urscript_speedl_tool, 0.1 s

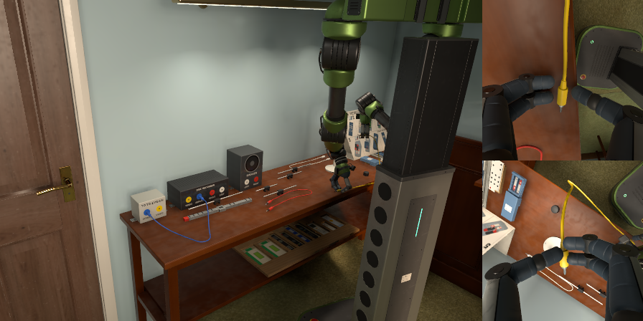R 652 570 1829, 17 97 19, -28 23 -93, 1, tips 0 -8 126, 12 9 130, -12 11 130. L 518 820 1685, 1 100 -4, 42 -4 -90, 20, tips 0 19 130, 12 -18 130, -12 -18 131. Base. Camera 820, 1 37 93, 100 -2 0

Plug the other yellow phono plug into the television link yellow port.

speedl(in_tool([0.000, 0.000, 0.000, 0.00, 0.00, 0.00]), a=5) # right
rq_move(255) # right
set_thumb([0.000, 0.000, 0.000]) # right
set_index([0.000, 0.000, 0.000]) # right
set_middle([0.000, 0.000, 0.000]) # right
speedl(in_tool([0.000, 0.000, 0.000, 0.00, 0.00, 0.00]), a=5) # left
rq_move(232) # left
set_thumb([0.000, -0.010, 0.000]) # left
set_index([0.000, 0.010, 0.000]) # left
set_middle([0.000, 0.000, 0.000]) # left
set_base([0.000, 0.000, 0.00])
